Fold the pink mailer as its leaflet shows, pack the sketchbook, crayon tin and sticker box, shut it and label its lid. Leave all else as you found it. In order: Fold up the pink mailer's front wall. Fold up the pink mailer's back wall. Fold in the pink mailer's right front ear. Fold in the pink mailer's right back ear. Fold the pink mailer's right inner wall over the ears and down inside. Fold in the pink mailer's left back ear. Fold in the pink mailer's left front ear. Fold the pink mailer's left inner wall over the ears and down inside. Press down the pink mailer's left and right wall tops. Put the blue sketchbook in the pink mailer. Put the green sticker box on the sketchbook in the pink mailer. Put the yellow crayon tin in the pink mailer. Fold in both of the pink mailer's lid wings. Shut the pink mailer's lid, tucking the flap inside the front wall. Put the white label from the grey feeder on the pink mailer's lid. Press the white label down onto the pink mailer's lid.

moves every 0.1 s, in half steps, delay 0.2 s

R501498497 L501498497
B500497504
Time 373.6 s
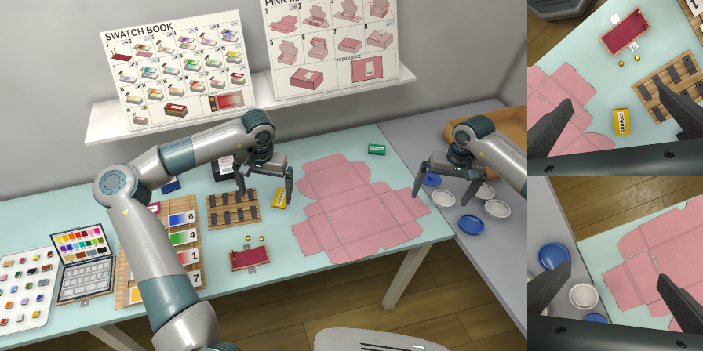C548 R618710404500600500404500527128e651655326 L487694400500600500404500527128e411638364

B500488514
B501477528
B501465541
B502456552
B503449561
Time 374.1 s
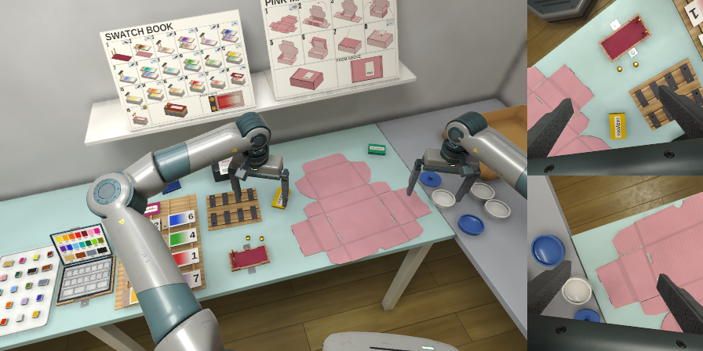C548 R614710408500600500402500521128e653655331 L484694396500600500402500521128e410638358

B504444568
B504440572
B504440573
B504442571
B504446566
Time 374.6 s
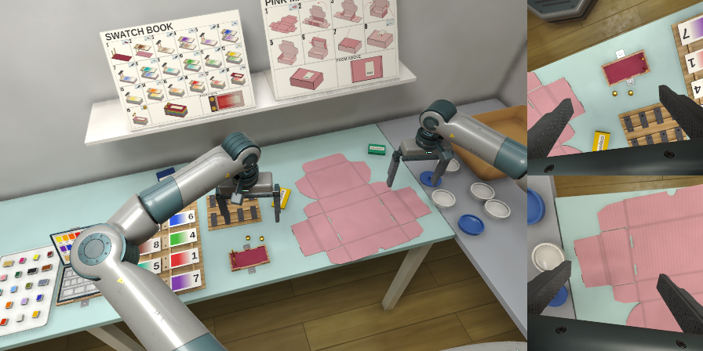C548 R601710422500600500400500496128e656655355 L478694378500600500400500496128e415638325

B503452559
B502460549
B501469537
B500480524
B500492511
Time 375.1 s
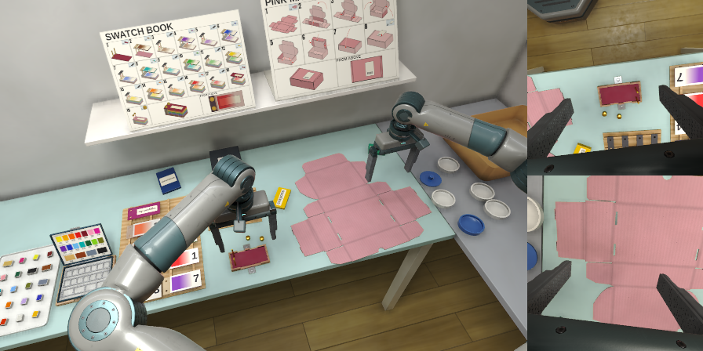C548 R586710432500600500403500474128e654655380 L475694361500600500403500474128e426638293

hold
hold
hold
hold
hold
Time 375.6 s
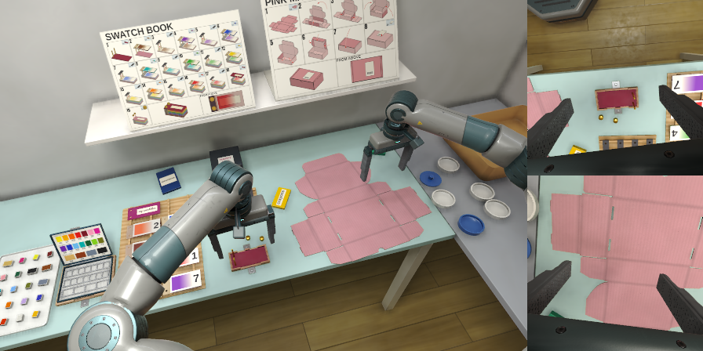C548 R583710433500600500404500471128e653655385 L474694359500600500404500471128e429638288

R505498482500512500500 L535498518501486494500
R506498468500524500460 L567498538502472489460
R508498457501534502460 L594498554504462483460
R510498453501536502460 L600498559504458483460e537494564
R512498452501536502471 L603498560503458482460e538494563
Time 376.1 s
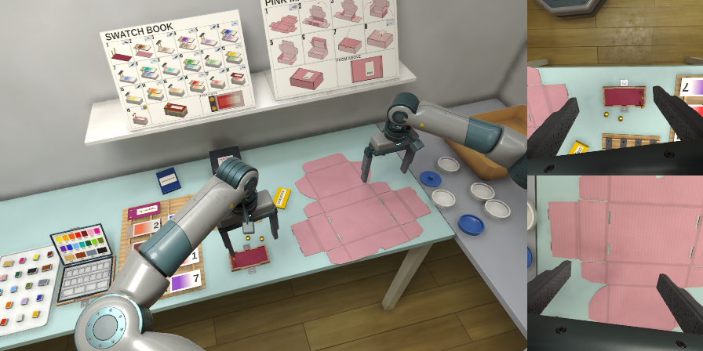C548 R583710429500600500402500479114e654655384 L481694363504600501408504462096e431638291

R509498451500536500500 L602498558503458482460e540496562
R509498451500538500500 L602498558501458480460e541500559
R506500451500538500500 L602498558500458478460e543500560
R509500451501538502500 L602498558500458478500
R507500452501536502500 L602498558499460479500
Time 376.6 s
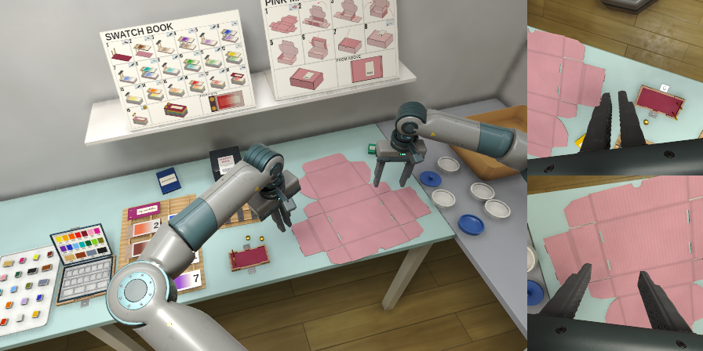C548 R585710420500600501400500507070e661655383 L503694375516599505425516435000e439637304

R507504452501536502500 L601498557498460478500
R507508452499536503500 L599500558496460479500
R509512454499536503500 L599502558495460477500e550508556
R509514454498536501500 L600506559493460478500
R508518457500536500500 L599510558493460478500
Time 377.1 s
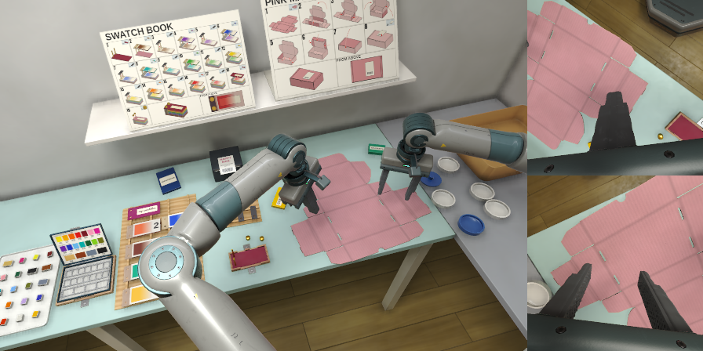C548 R587711410499600502406498534070e667655382 L524695388529595509451523416000e449637316

R506522458500536500500 L599516558492460477500
R505526463501538502500 L598522556492460477500
R504530466501538502500 L595528555489462476500
R504534469501536502500 L593536552489462476500
R504536473499536503500 L590544551488462474500e549542542
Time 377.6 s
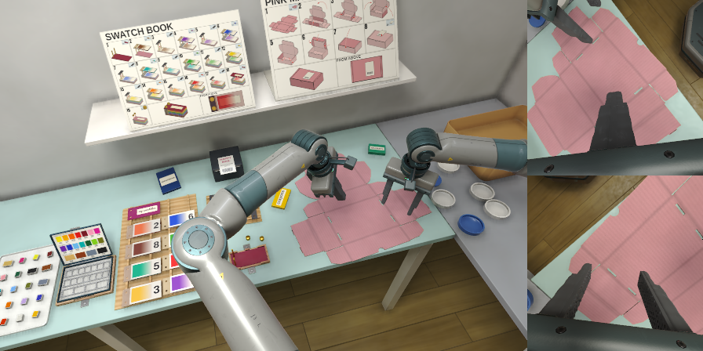C548 R588716402499600503419497558070e671657381 L546698401541590513482522404000e460640327

R503538475499536503500 L585556547488464474500e548548541
R502540477499536503500 L580564546487464475500
R503540479501536502500 L572576542485464476500
R503542482501536502500 L565582539484464475500
R503542482501538502500 L562586537484466475500
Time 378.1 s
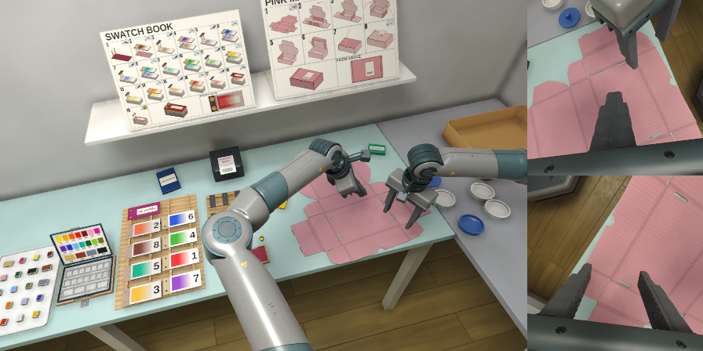C548 R589725397498600504437496578070e673662380 L565709412553583517512512401000e471649336

R503542482501538502500e502520499 L560588535483466473500
R501542480501536502500 L562590534483468473500
R503538482501534502500 L557586533484470475500
R500526486499524503500 L538560523488478481500
hold
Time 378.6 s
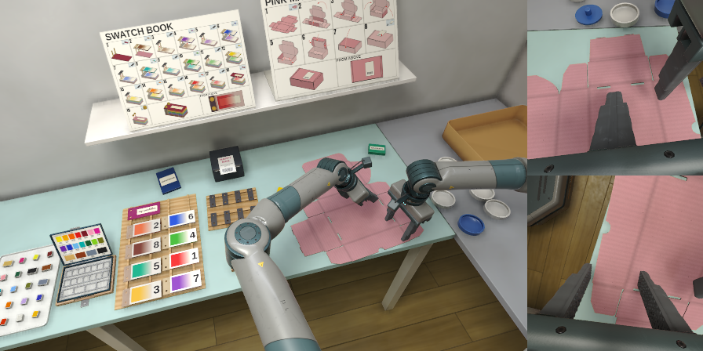C548 R590733393498600505459495591070e675666380 L577727419562576520534496406000e479665342

L506506501
L501498497
hold
hold
hold
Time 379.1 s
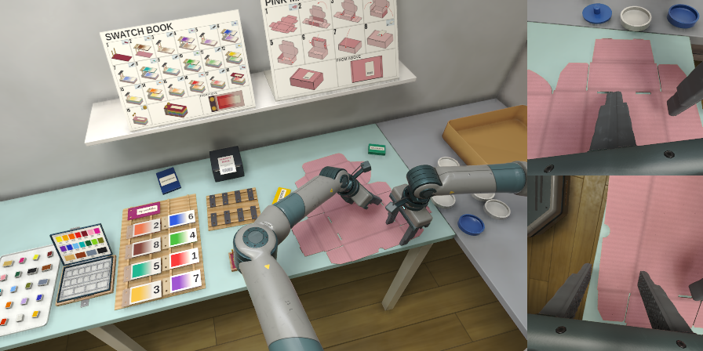C548 R590737392498600505469495595070e676668379 L582734422566572522543488410000e483673343

hold
R497496495 L497496495
L496494493
hold
hold
L499498498
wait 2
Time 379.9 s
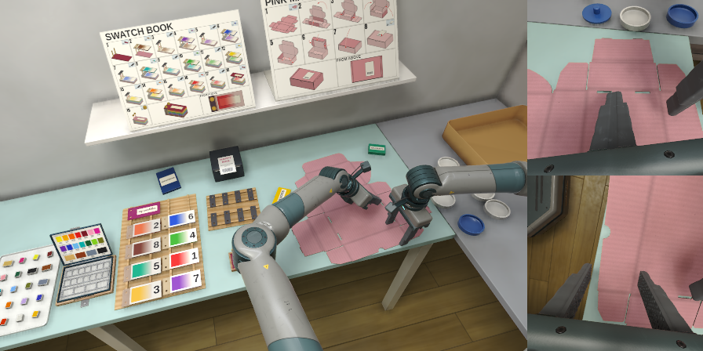C548 R589737392498600505468495595070e675668380 L582734422566572522543488410000e482672343

R503528501 L500530500500498500500
R505556504502498499500 L504558502
R508566505 L505572504
R506552506 L505560504
R504528502 L503536501
R502512499500500500500
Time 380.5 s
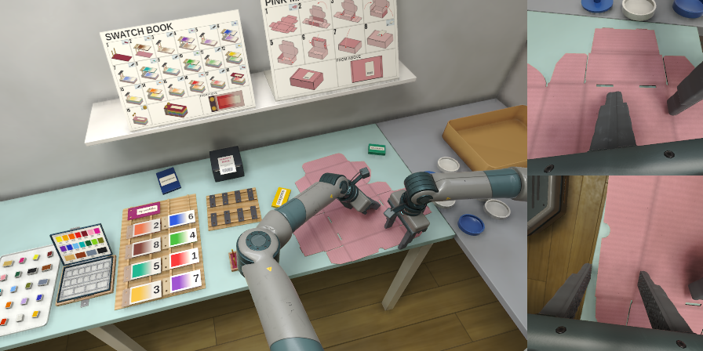C548 R590745392498600505468495594070e676672379 L582743423566572522543488411000e484677343

hold
hold
R497506509
R492502522 L500516496
R492500524
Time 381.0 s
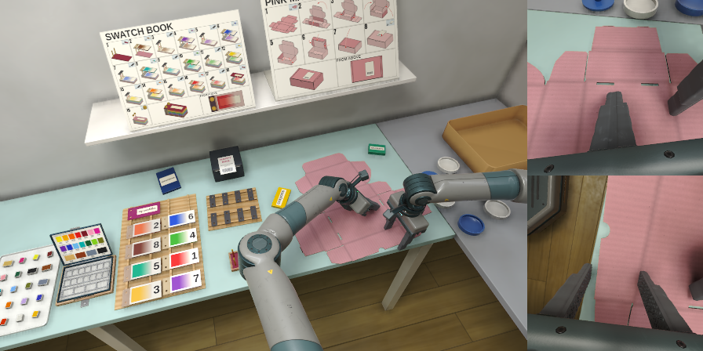C548 R591746393498600504468496594070e676674379 L583744423566571523543488411000e485680343

R492500522
R495490515
R498480511
R496468512
R494460513
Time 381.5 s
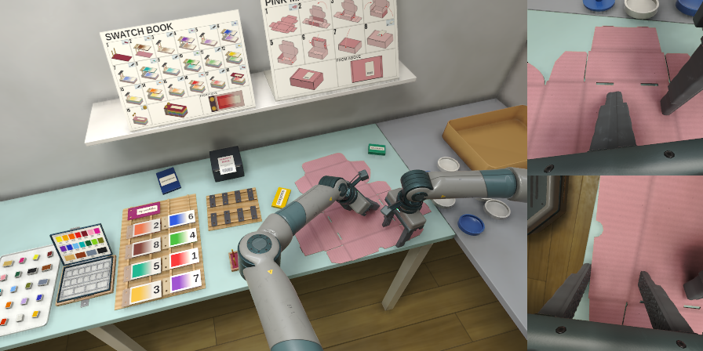C548 R590746395499600503467496594071e674674380 L582744424566571523544489411000e485680343

R492456517
R491458520
R500474500507500503500
R506496480512500504500
R512522466518500505500e527508490
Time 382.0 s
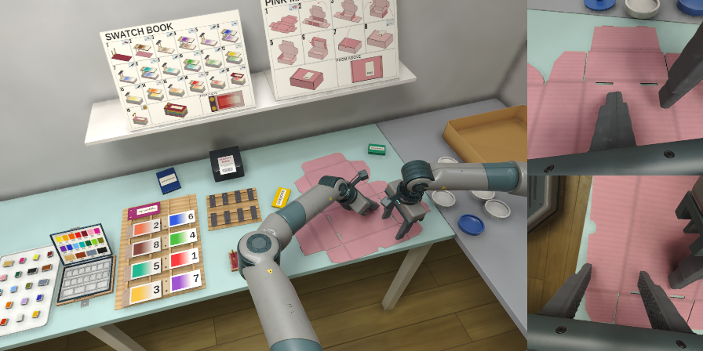C548 R589739399498600505468495594070e673670380 L582744424566571524544489411000e485680343

R512542466519500507500
R506538480517500508500
R501524497515500505500
R495506510515500505500
R492494517515500505500
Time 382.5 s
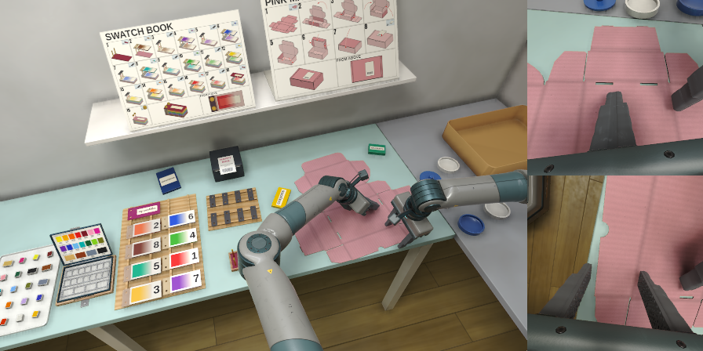C548 R590744394494598517468482593070e679672378 L582744424566571524544489411000e484680343

R494476516522500508500
R494462513525500510500
R496450512528500510500
R496450512524500508496
R495458510518500505500
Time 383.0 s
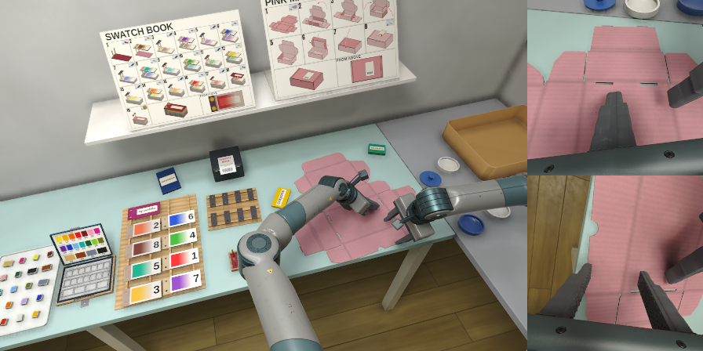C548 R589741397490595529469469590070e681672377 L582744424566571524544489411000e485680343

R495472508508500502476
R496496505500500500500
R497516502497500499484
R498532501
R498536501499500498486
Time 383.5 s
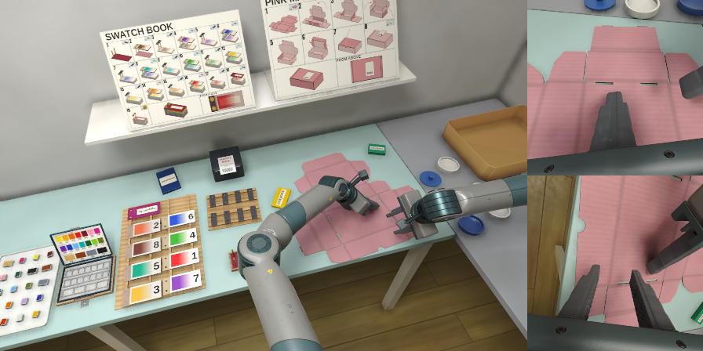C548 R589734399486591539471458586032e682670377 L582744424566571524544489411000e485680343

R501528497500500500500
R501516494503500501500
hold
hold
R499498498501500502500
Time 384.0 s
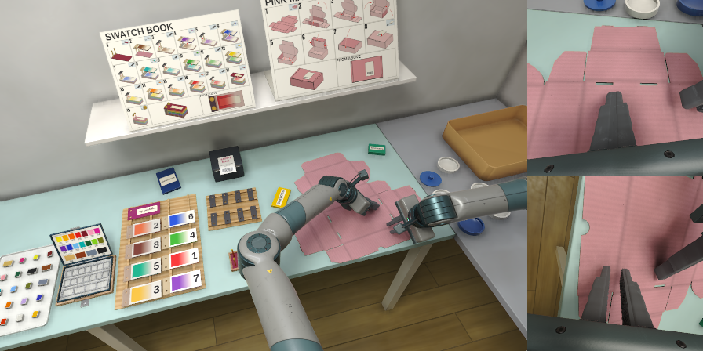C548 R589740399487591539471458586016e682674377 L582744424566571524544489411000e485680343

R499498498501500502484
hold
R500500500500500500500
hold
hold
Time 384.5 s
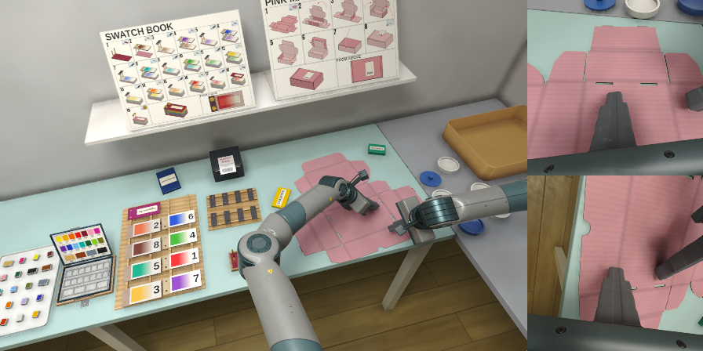C548 R589740398486590540471457586000e683674376 L582744424566571524544489411000e485680343

R499498498
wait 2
R502502492487500494540
R504506483475500490540e482482509
R503512482464500488540
R503516482460498485530
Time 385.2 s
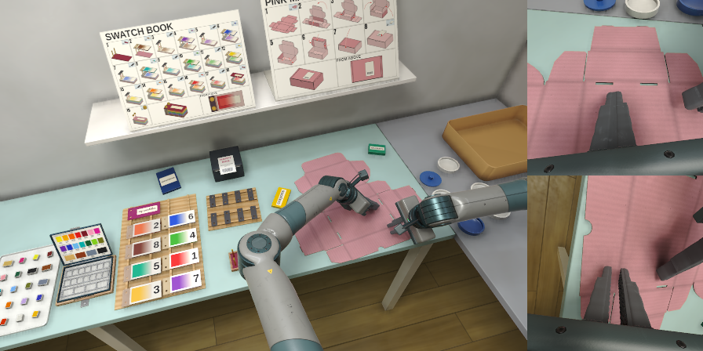C548 R589741398487592536470461587027e682674376 L582744424566571524544489411000e485680343

R504518483460498485500
R505516485461500487500
R502516489473500491500
R500516496485500495500
R496512505
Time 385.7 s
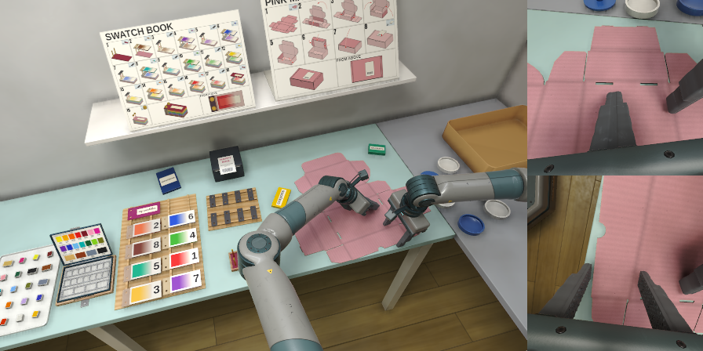C548 R590744395497600509467491594070e677672379 L582744424566571524544489411000e485680343

R496508512
R494502513
R494500513
hold
hold
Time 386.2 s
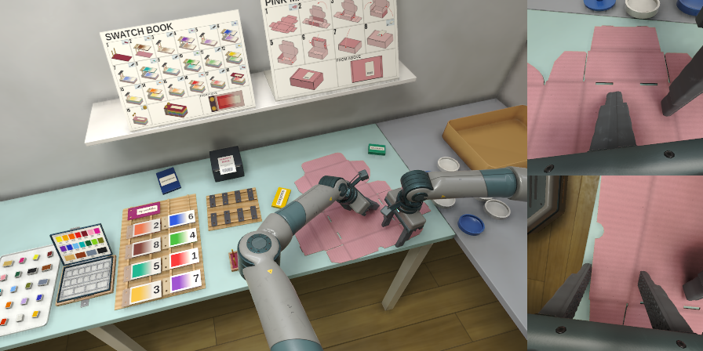C548 R589746396498600504467496594071e674673380 L582744424566571524544489411000e485680343

hold
R498492508
R497486509
R497476509
R496470512
R494466513
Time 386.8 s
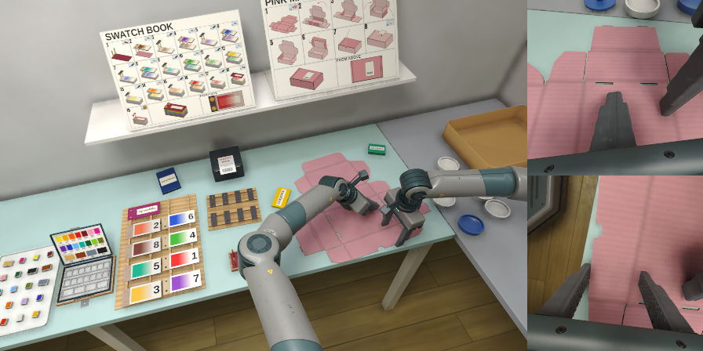C548 R589746396499600503467497594072e674673380 L582744424566571524544489411000e485680343

R493464519
R493466519
R494470516
R495478510
hold
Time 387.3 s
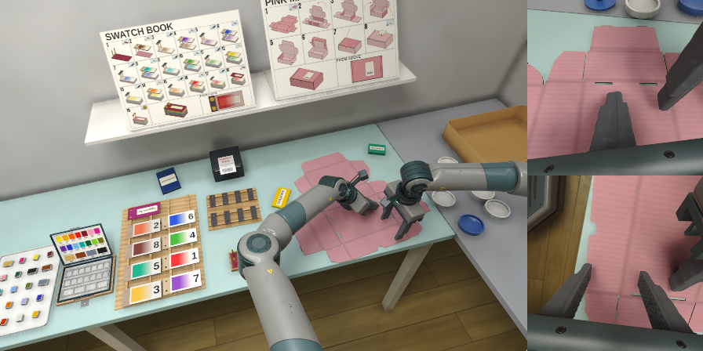C548 R588740399498600504467495594070e673670380 L582744424566571524544489411000e484680343

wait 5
R500500500
hold
hold
R502530499496500498500 L502508492
R502558499491500497500 L500500493497500502500
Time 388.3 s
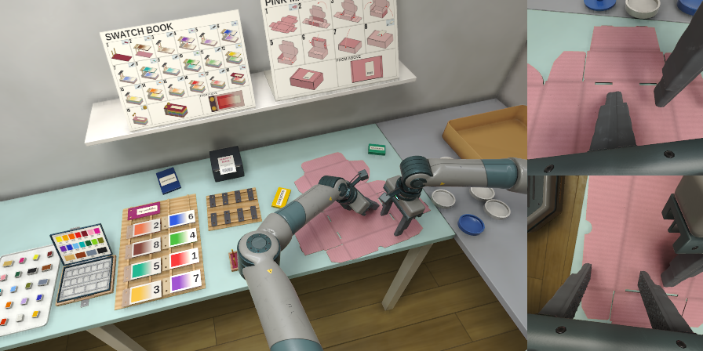C548 R588737400498600505467495594070e672668381 L582744424566571524544489411000e484680343

R500562500491500497500 L498492494
R499542498 L498486497e504484502
L498484497e504486502
L500486496
R501506487500502500500 L502494489500502500500
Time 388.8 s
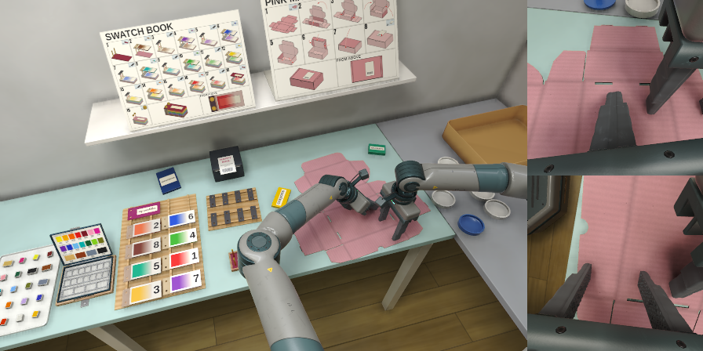C548 R588746401500600500467500594070e671673381 L582744424566572523544488411000e484678343

R503506479500504500500 L506498484500506500500
R506506472500508500500 L509498480500508500500
R507506470500508500500 L509498477500508500500
R507506470500508500500 L511498476500508500500
R507506470500508500500 L510498479500506500500
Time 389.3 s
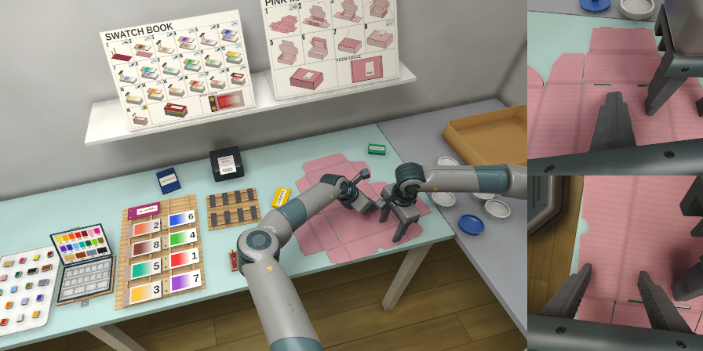C548 R588746399500600500469500595069e671673381 L583742422566572521542488410000e484677344

R504506476e506498498 L506498484
Re500498500 L503496491500502500500
hold
hold
hold
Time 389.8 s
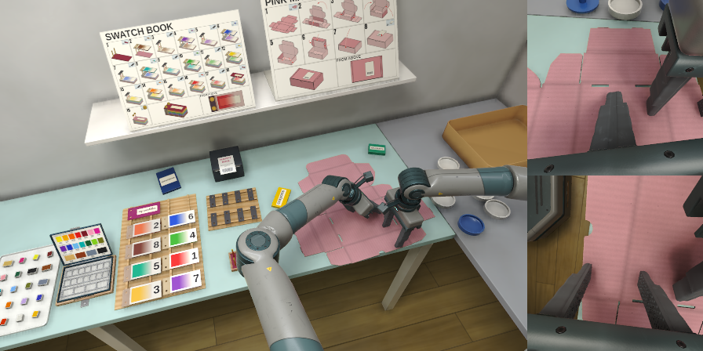C548 R589746395500600500473500596070e673673380 L585742418567572518538488408000e484677343

R502506489 L497500499
R504506483 L493500500500498500500
R504506483
R503504486503500501500 L496500498
R503492482514498503500 L499506498
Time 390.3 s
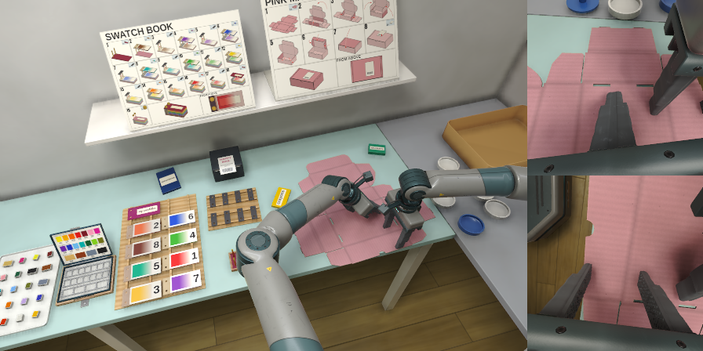C548 R589746393500600500474500596070e673672380 L584742418567572518539488409000e484677343

R504482473526496507500 L499512498
R506480468535496511500 L498516497
R507486470538498511500 L500516496
R504502481533500510500
R500514493524500508500
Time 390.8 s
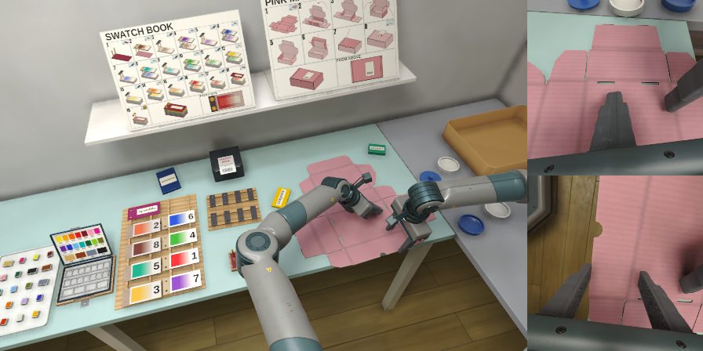C548 R590744389496599515472485595070e677672379 L584744419567572519539488409000e484678343

R495514508516500506500
R494504516512500504500
R494490516509500503500
R494478513508500502500
R494468513507500503500
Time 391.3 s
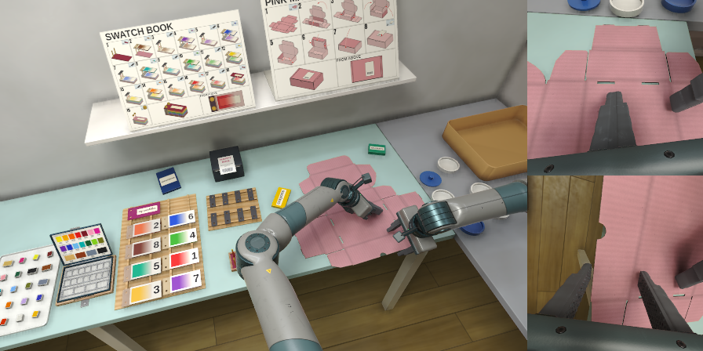C548 R590745389491595530473468591070e680675377 L584744419567572519539488409000e484679343

R495458518508500502500 L500514496
R494452520512500504500 L500514496498500501500
R494448520518500505495 L500514493
R495454518
R494468516509502503477
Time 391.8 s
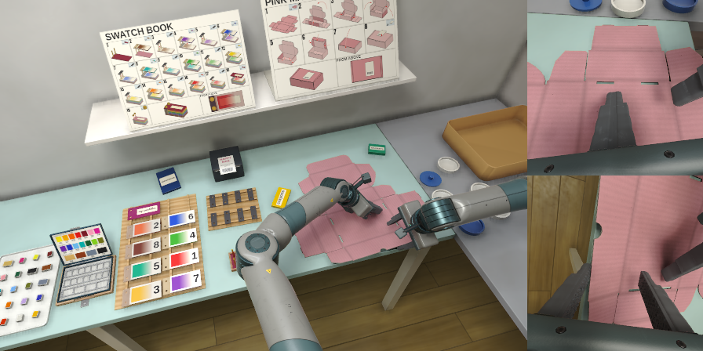C548 R590739391489593535474463589072e681672377 L584744419567571520539489409000e484679343

R497492509503502501500e497490502
R497514507500500500483
R497528507499500498500
R499534506500500500486
R498528501
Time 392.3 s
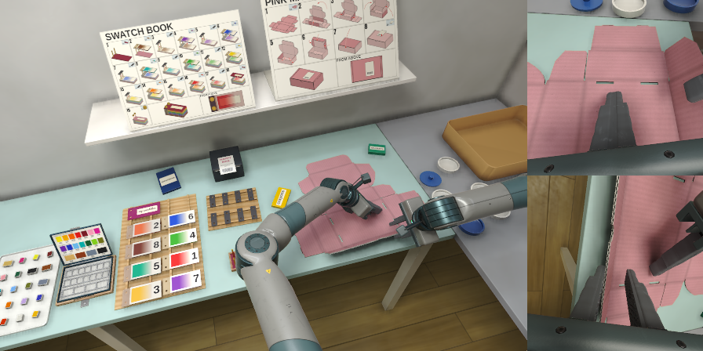C548 R589736394488591539474459588030e681669377 L584744419567571521540489409000e483679343

R500516496504500502500
R500506496
hold
hold
R500498500502502499483
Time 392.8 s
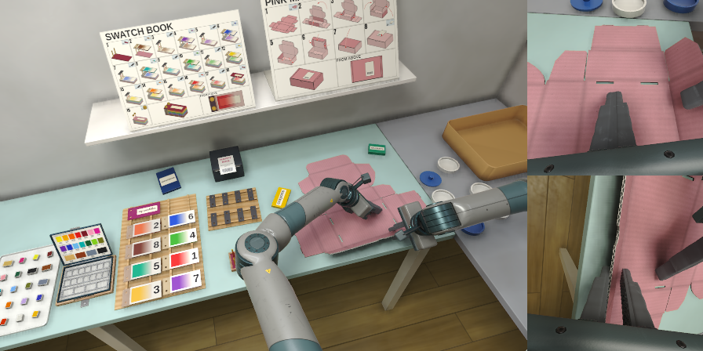C548 R589741394487591540474458587017e681673377 L584744419567571521540489409000e483679343

hold
hold
R501502497497500499500
hold
hold
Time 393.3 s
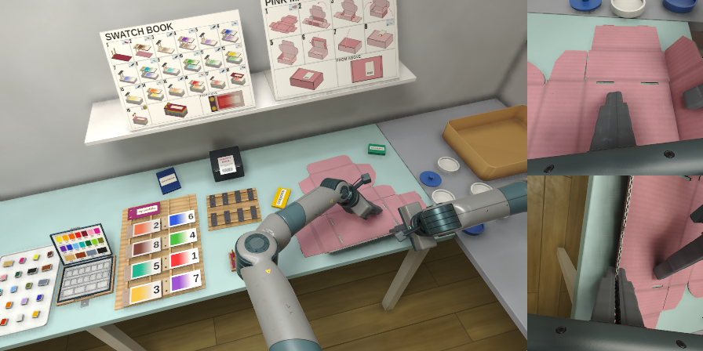C548 R589740394487590542475456586003e681673377 L584744419567571520539489409000e483679343

hold
L480476487491500501540
L455442481484500498540
L415428479482498495540
L392438472480498491540
L374462467480498491540
L367474467478500492540
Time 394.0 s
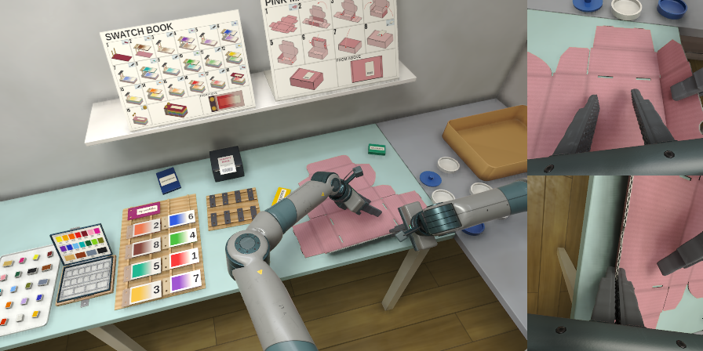C548 R589740394487590541474457586003e681673377 L575736417568572515540481410062e478676341

L365480468480500494536
R501500497 L365482468480500494500
R503488498493502512500 L365484468480500494500e449502461
R506474498489502524500 L365482468480498494500e454498465
R512464500488500534500 L366482469480498494500e463494472
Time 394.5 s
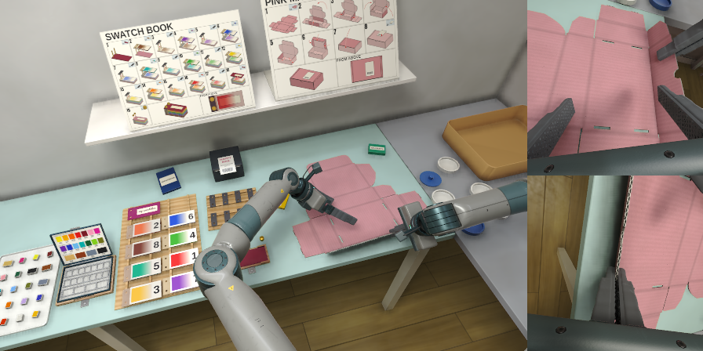C548 R589740394487590541475457587003e681673377 L547731410572569505539466415124e462676332

R514462500488500536500 L376482470481500496500
R510474501491500527500 L412488478486500497500
R504486500 L454494487
hold
hold
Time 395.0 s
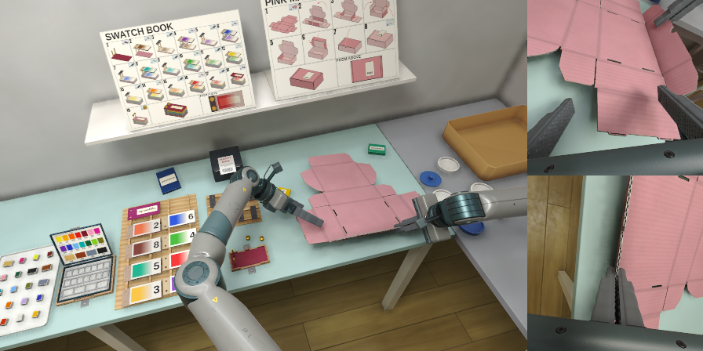C548 R591734394469588535483458589003e696672369 L522728405574567497539453420124e453675324

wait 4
L502498499
hold
hold
L501500497
hold
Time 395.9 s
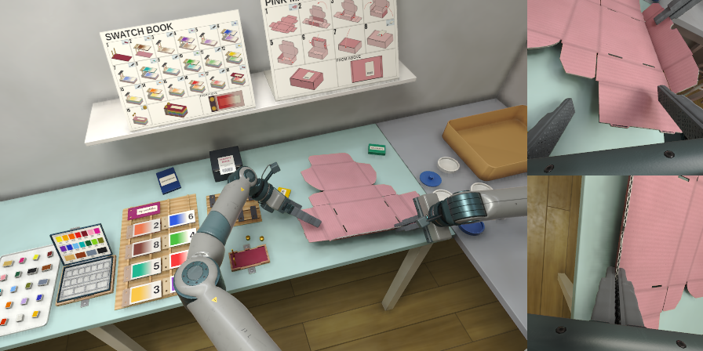C548 R591734394468588535484458589003e697672368 L521728405574567496539453421124e453675324

hold
L510500501
L522502505
L545502511501500497500
L563496517502498496500
L563474517501498494500
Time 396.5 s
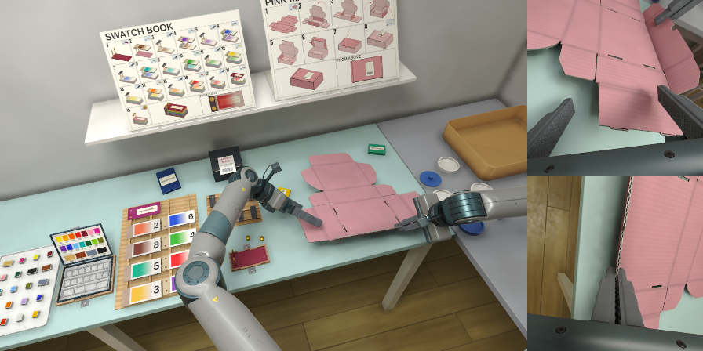C548 R591734394468588535484458589003e697672368 L522728405574567496539453421124e453675325

L554458513501498494500
L557484515501498494500
L570526519503498493500
L582556521
R496502498499500498500 L578560526506498494500
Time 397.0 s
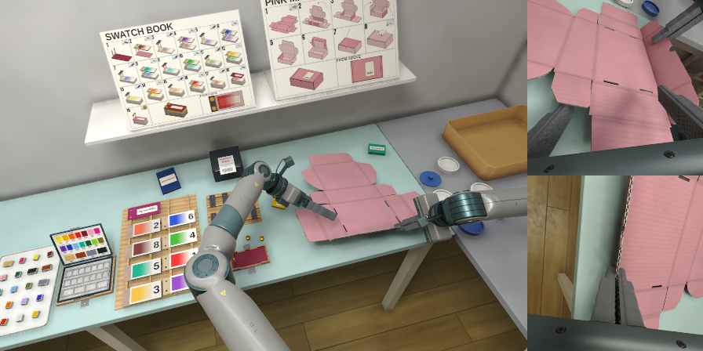C548 R591734394468588535484458590003e697672368 L534725409576564498538452421124e458675329

R493510497502498489500 L557552533517502496500
R488522493506498477500 L528544539531504497460
R486534493510498467500 L505536542540506500500
R486536493509498466500 L496532538544508502460
R490526495507498474500 L497524525544510505472
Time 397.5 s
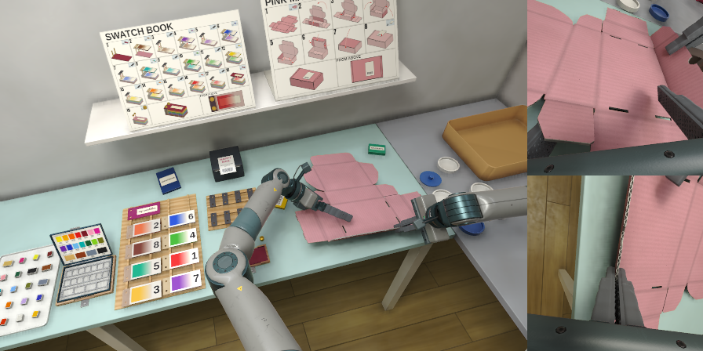C548 R591735394473589537483458589003e693673371 L548736416579562502536457417117e467684334

R495514496504496483500 L498522511543510508477e484516486
L501524497544512512500
L502524489542512513490
L505516482531508511500
L506506480519504507480
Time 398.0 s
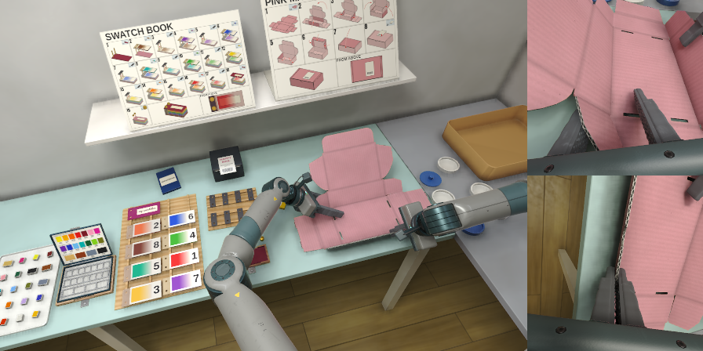C548 R589740394487590541477457587003e681674377 L548742421578561516531485406056e465689331

R499502498 L503498491
L500494504504502502500
hold
L499496506
hold
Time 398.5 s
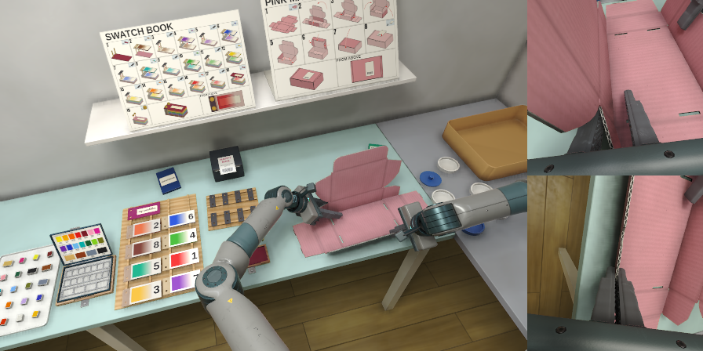C548 R589740393488590541475457587003e681673377 L548743419576561522528500404028e461690328

R500502500499500498513 L501498497500500500472
hold
hold
hold
hold
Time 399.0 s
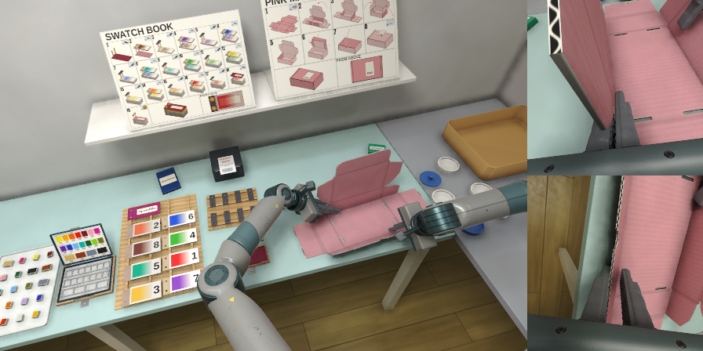C548 R589741393488591540474458587016e681674377 L548743421576561522528500404003e462690329

hold
R501488509 L502506496
R499476517500500500508 L505512497
R496462531 L507512496
R490458540501500502516e495470503
